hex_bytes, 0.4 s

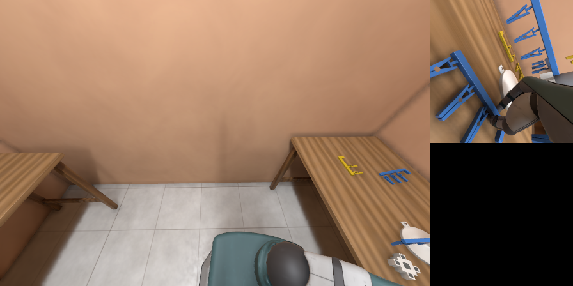R 837 704 -303, 1 92 -38, 100 0 2, 2, tips 16 34 124, 16 57 125, 6 44 71. Base. Head 8 46. Camera 719, 0 72 69, 100 0 0

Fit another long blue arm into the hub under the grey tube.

7DD8067AD800800800FF08008008008008008008018037BE800800800800800
